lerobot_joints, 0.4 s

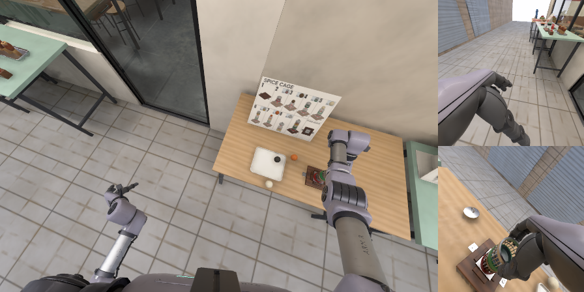R joints 40 25 31 6 -110 158, 409 -556 131, 0 0 -100, -100 0 0, 51, tips 16 11 124, 23 77 126, 5 77 125, -12 43 55, -28 40 51. L joints -41 23 114 -29 -65 145, 258 475 139, 57 6 -82, 24 -97 10, 96, tips 15 12 123, 26 -105 124, 5 -106 125, -16 -106 122, -40 -102 103. Torso joints 616. Base. Camera 216 5 903, 36 3 -93, 9 -100 0
{"right_j1.pos": 40.2, "right_j2.pos": 24.6, "right_j3.pos": 31.4, "right_j4.pos": 5.9, "right_j5.pos": -109.8, "right_j6.pos": 157.9, "right_grip.pos": 53, "right_thumb_x.pos": 16.1, "right_thumb_y.pos": 11.2, "right_thumb_z.pos": 124.5, "right_index_x.pos": 23.2, "right_index_y.pos": 77.5, "right_index_z.pos": 125.5, "right_middle_x.pos": 5.0, "right_middle_y.pos": 76.9, "right_middle_z.pos": 125.0, "right_ring_x.pos": -11.8, "right_ring_y.pos": 42.7, "right_ring_z.pos": 55.3, "right_little_x.pos": -27.7, "right_little_y.pos": 40.0, "right_little_z.pos": 51.0, "left_j1.pos": -40.9, "left_j2.pos": 23.5, "left_j3.pos": 114.2, "left_j4.pos": -29.3, "left_j5.pos": -65.4, "left_j6.pos": 145.5, "left_grip.pos": 100, "left_thumb_x.pos": 15.0, "left_thumb_y.pos": 12.0, "left_thumb_z.pos": 123.1, "left_index_x.pos": 25.9, "left_index_y.pos": -105.4, "left_index_z.pos": 124.4, "left_middle_x.pos": 5.0, "left_middle_y.pos": -106.2, "left_middle_z.pos": 125.3, "left_ring_x.pos": -16.1, "left_ring_y.pos": -106.4, "left_ring_z.pos": 121.7, "left_little_x.pos": -39.7, "left_little_y.pos": -102.0, "left_little_z.pos": 103.2, "t1.pos": 615.7, "forward.pos": 0.0, "left.pos": 0.0, "turn_left.pos": 0.0}

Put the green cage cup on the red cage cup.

{"right_j1.pos": 38.8, "right_j2.pos": 24.2, "right_j3.pos": 33.6, "right_j4.pos": 4.5, "right_j5.pos": -110.0, "right_j6.pos": 155.7, "right_grip.pos": 55, "right_thumb_x.pos": 16.1, "right_thumb_y.pos": 10.1, "right_thumb_z.pos": 124.5, "right_index_x.pos": 23.3, "right_index_y.pos": 78.6, "right_index_z.pos": 125.5, "right_middle_x.pos": 5.0, "right_middle_y.pos": 77.9, "right_middle_z.pos": 125.0, "right_ring_x.pos": -11.6, "right_ring_y.pos": 42.3, "right_ring_z.pos": 55.6, "right_little_x.pos": -27.5, "right_little_y.pos": 40.1, "right_little_z.pos": 50.9, "left_j1.pos": -40.9, "left_j2.pos": 23.6, "left_j3.pos": 114.2, "left_j4.pos": -29.3, "left_j5.pos": -65.5, "left_j6.pos": 145.5, "left_grip.pos": 100, "left_thumb_x.pos": 15.0, "left_thumb_y.pos": 11.9, "left_thumb_z.pos": 123.1, "left_index_x.pos": 25.9, "left_index_y.pos": -105.4, "left_index_z.pos": 124.4, "left_middle_x.pos": 5.0, "left_middle_y.pos": -106.2, "left_middle_z.pos": 125.3, "left_ring_x.pos": -16.1, "left_ring_y.pos": -106.4, "left_ring_z.pos": 121.7, "left_little_x.pos": -39.7, "left_little_y.pos": -102.0, "left_little_z.pos": 103.2, "t1.pos": 615.6, "forward.pos": 0.1, "left.pos": -0.1, "turn_left.pos": 0.0}
